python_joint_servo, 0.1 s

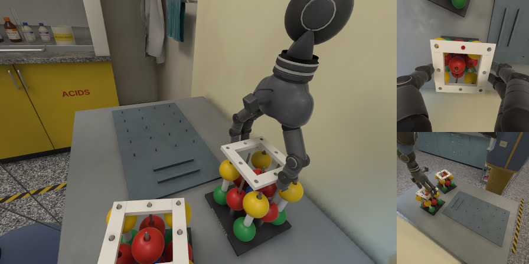R joints 118 36 -125 84 -75 24 39, 879 -347 204, -1 1 -100, -8 100 1, 117, tips 0 -73 177, 15 67 178, -15 67 178. Torso joints 688. Base. Camera 628 -567 471, 34 74 -59, 93 -35 9
arm.servo_j([2.059, 0.635, -2.181, 1.461, -1.309, 0.422, 0.686])
arm.gripper.move(0.117)
arm.move_thumb(0.000, -0.073, 0.177)
arm.move_index(0.015, 0.067, 0.178)
arm.move_middle(-0.015, 0.067, 0.178)
torso.move(0.688)
base.move(0.000, 0.000, 0.000)

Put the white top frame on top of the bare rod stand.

arm.servo_j([2.056, 0.630, -2.190, 1.431, -1.311, 0.418, 0.659])
arm.gripper.move(0.103)
arm.move_thumb(0.000, -0.062, 0.177)
arm.move_index(0.015, 0.060, 0.179)
arm.move_middle(-0.015, 0.058, 0.178)
